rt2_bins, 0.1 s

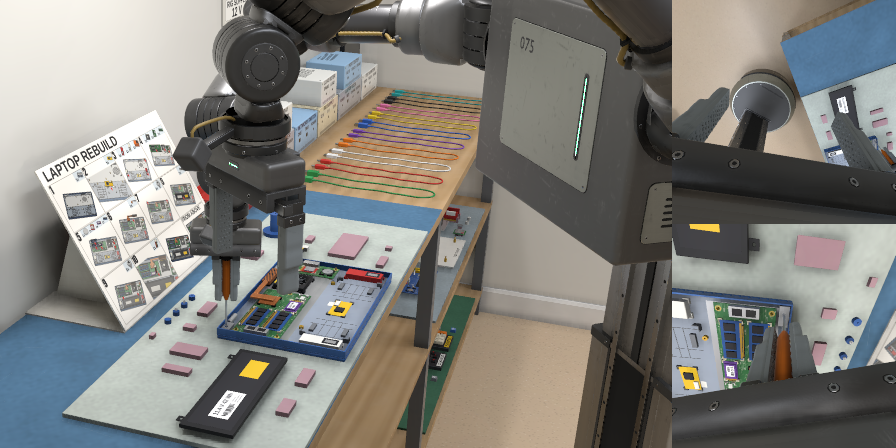R 453 -376 88, 0 0 -100, 96 -27 0, 14. L 531 124 371, 0 0 -100, 34 -94 0, 110. Base. Camera 742 982 766, -31 -88 -37, -95 31 4

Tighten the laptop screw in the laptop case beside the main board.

0 128 127 128 128 128 83 255 128 128 128 128 128 128 0 128 128 128
